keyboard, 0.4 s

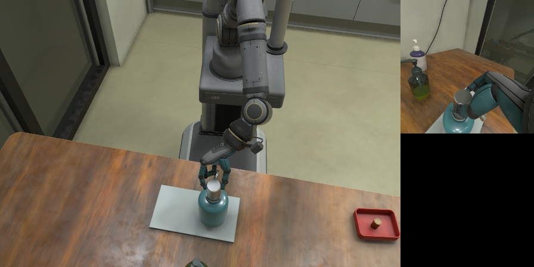R 35 854 503, 1 83 -56, -100 0 -1, 19, tips 14 18 104, 13 60 105, 5 38 53. Base. Camera 1026, 0 79 62, 100 0 0

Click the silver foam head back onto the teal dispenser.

> d1 f7 w1 x14 thumb 0 4 -2 index 1 -3 -3
